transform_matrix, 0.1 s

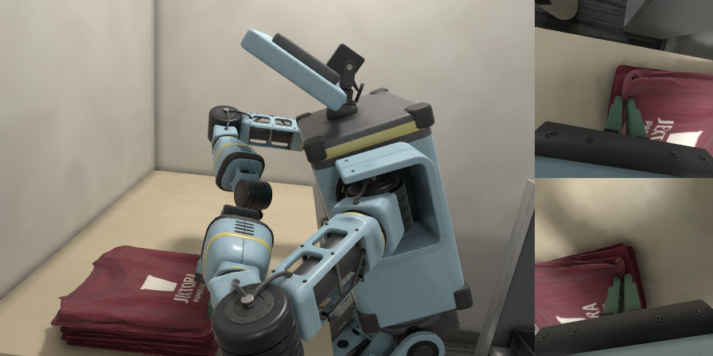R 329 26 82, 22 -1 -98, -97 5 -22, 5. L 338 205 84, 17 -1 -99, 98 -12 17, 8. Base. Camera 261 904 617, -1 -95 -31, -100 -2 9
right matrix: -0.051 -0.975 0.217 0.329 -0.999 0.051 -0.005 0.026 -0.006 -0.217 -0.976 0.082; gripper: 0.005
left matrix: 0.122 0.979 0.165 0.338 0.993 -0.121 -0.013 0.205 0.007 0.166 -0.986 0.084; gripper: 0.008
base: 0.000 0.000 0.000

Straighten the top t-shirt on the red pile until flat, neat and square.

right matrix: -0.060 -0.976 0.210 0.326 -0.998 0.059 -0.012 0.027 0.000 -0.210 -0.978 0.082; gripper: 0.034
left matrix: 0.122 0.981 0.153 0.337 0.993 -0.122 -0.011 0.205 0.008 0.154 -0.988 0.084; gripper: 0.034
